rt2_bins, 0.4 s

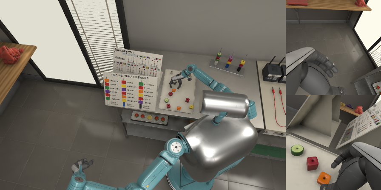R 570 -107 46, -27 25 -93, 68 73 0, 28, tips 15 17 124, 15 76 125, 6 44 74. L 218 684 340, 37 -64 -67, -52 -74 42, 36, tips 15 -21 125, 21 -72 126, 4 -72 125. Base. Camera -176 470 1433, 49 -19 -85, -45 -89 -6

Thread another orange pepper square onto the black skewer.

0 127 133 111 127 127 126 206 128 135 128 128 121 128 128 128 128 128 128 128 128 128 128 159 128 128 128 128 128 128 128 128 128 128 128 128
